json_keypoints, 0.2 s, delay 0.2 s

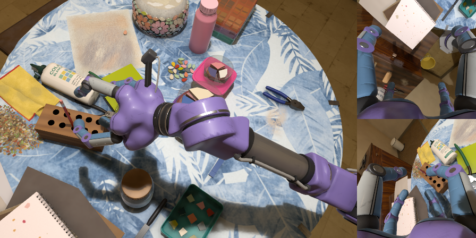R 746 -431 243, 85 -9 -51, -50 11 -86, 70, tips 0 -45 179, 45 0 179, 0 45 179, -45 0 179. L 735 -37 411, 0 0 -100, -48 -88 0, 195, tips 0 110 179, 110 0 179, 0 -110 179, -110 0 179. Camera 544 -188 793, 4 -46 -89, -94 -31 12
{"right": {"points": [643.9, -420.1, 304.1, 769.1, -435.8, 281.3, 723.5, -426.2, 203.8], "thumb": [0.0, -44.9, 178.9], "index": [44.8, -0.2, 179.2], "middle": [0.0, 45.2, 179.1], "ring": [-44.8, -0.1, 179.2]}, "left": {"points": [734.6, -36.9, 531.1, 683.0, -131.4, 411.1, 786.2, 57.7, 411.1], "thumb": [0.0, 109.8, 178.8], "index": [109.9, 0.0, 178.8], "middle": [0.0, -109.9, 178.8], "ring": [-109.9, 0.0, 178.8]}}

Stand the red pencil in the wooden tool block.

{"done": true}
